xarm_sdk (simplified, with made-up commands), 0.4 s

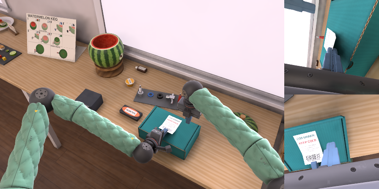R 855 -95 153, 0 0 -100, -8 -100 0, 0. L 780 -6 106, 93 -8 -37, -37 3 -93, 0. Base. Camera 136 -271 1095, 60 35 -72, 47 -88 -5
right.set_servo_cartesian([854.9, -95.0, 153.1, 179.9, 0.1, -4.8])
right.set_gripper_position(0)
left.set_servo_cartesian([780.0, -5.9, 105.6, -111.7, 0.0, -95.2])
left.set_gripper_position(0)
base.move(0.0, 0.0, 0.0)

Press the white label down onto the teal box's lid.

right.set_servo_cartesian([866.1, -23.1, 120.6, 180.0, 0.0, -4.8])
left.set_servo_cartesian([778.8, -4.9, 102.5, -111.8, 0.0, -95.1])
left.set_gripper_position(3)
